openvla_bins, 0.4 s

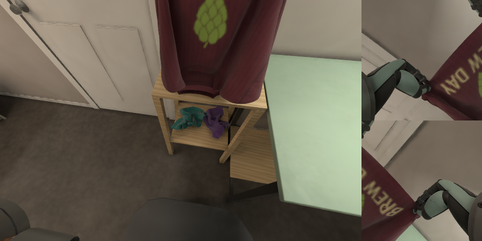R 168 -301 209, 6 17 98, 6 -98 16, 0, tips 12 22 104, 17 34 102, 3 36 104. L -28 -323 232, 12 18 98, -21 96 -15, 0, tips 14 -25 103, 18 -36 103, 4 -34 103. Base. Camera 476, -3 -53 -85

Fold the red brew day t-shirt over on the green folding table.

128 128 128 128 128 128 0 128 128 128 128 128 128 128 128 128 128 128 128 128 128 128 0 128 128 128 128 128 128 128 128 128 127 167 121
